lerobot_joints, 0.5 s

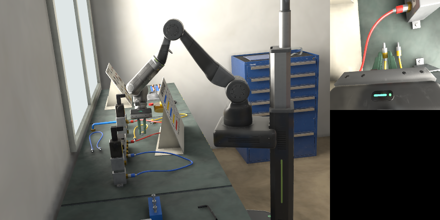R joints -11 50 83 28 53 -114, 544 123 39, -11 36 -93, 96 29 0, 14. Torso joints 504. Base. Camera -164 1883 678, 30 -92 -27, -95 -29 -8
{"j1.pos": -11.3, "j2.pos": 49.6, "j3.pos": 83.3, "j4.pos": 27.9, "j5.pos": 52.5, "j6.pos": -114.0, "grip.pos": 13, "t1.pos": 504.3, "forward.pos": 0.0, "left.pos": 0.0, "turn_left.pos": 0.0}

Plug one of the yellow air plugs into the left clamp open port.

{"j1.pos": -16.9, "j2.pos": 34.7, "j3.pos": 84.0, "j4.pos": 21.7, "j5.pos": 58.3, "j6.pos": -93.2, "grip.pos": 0, "t1.pos": 504.3, "forward.pos": 0.1, "left.pos": 0.0, "turn_left.pos": 0.0}
